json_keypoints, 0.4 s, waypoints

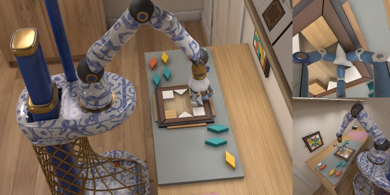R 506 9 843, 1 0 -100, 49 -87 1, 24, tips 0 -21 132, 17 9 133, -17 9 133. Base. Camera 283 -1316 2230, 0 70 -71, 100 -6 -7
{"arm": {"points": [505.5, 9.1, 962.6, 495.6, 28.2, 842.5, 517.4, -10.6, 842.7], "thumb": [0.0, -21.1, 132.2], "index": [17.4, 9.3, 133.0], "middle": [-17.5, 9.3, 132.8]}, "base": [0.0, 0.0, 0.000]}

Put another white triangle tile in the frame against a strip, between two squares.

{"arm": {"points": [507.9, 8.9, 956.4, 500.6, 20.8, 836.4, 515.1, -4.4, 836.5], "thumb": [0.0, -20.0, 131.5], "index": [12.4, 7.4, 130.2], "middle": [-13.4, 7.4, 129.9]}, "base": [0.3, 0.4, 0.000]}
